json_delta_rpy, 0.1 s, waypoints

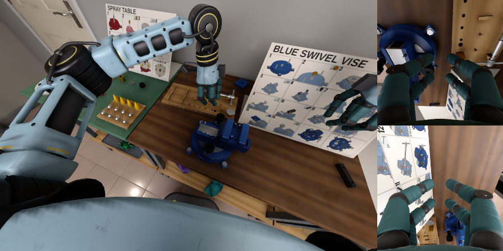R 400 -350 181, 0 0 -100, -98 22 0, 16, tips 19 -16 131, 19 16 131, -19 16 131, -19 -16 131. L 466 -5 132, -7 -23 -97, 98 -22 -2, 18, tips 19 17 131, 19 -17 131, -19 -17 131, -19 17 131. Base. Camera 123 12 456, 55 11 -83, 19 -98 0

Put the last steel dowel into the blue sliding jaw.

{"right": {"position": {"x": 0.1, "y": 0.1, "z": 0.0}, "thumb": {"thumb_x": 0.0, "thumb_y": 0.1, "thumb_z": 0.0}, "index": {"index_x": 0.0, "index_y": -0.1, "index_z": 0.4}, "middle": {"middle_x": 0.0, "middle_y": -0.6, "middle_z": 0.1}, "ring": {"ring_x": 0.0, "ring_y": -0.1, "ring_z": 0.0}}, "left": {"position": {"x": 51.0, "y": 60.6, "z": -31.0}, "rotation": {"roll": 0.2, "pitch": -0.1, "yaw": 0.1}, "thumb": {"thumb_x": 0.0, "thumb_y": -0.7, "thumb_z": -0.6}, "index": {"index_x": 0.0, "index_y": -0.3, "index_z": -0.1}, "middle": {"middle_x": 0.0, "middle_y": -0.1, "middle_z": -0.1}, "ring": {"ring_x": 0.0, "ring_y": -0.5, "ring_z": -0.1}}, "base": {"forward": -0.3, "left": 0.4, "turn_left": 0.1}}
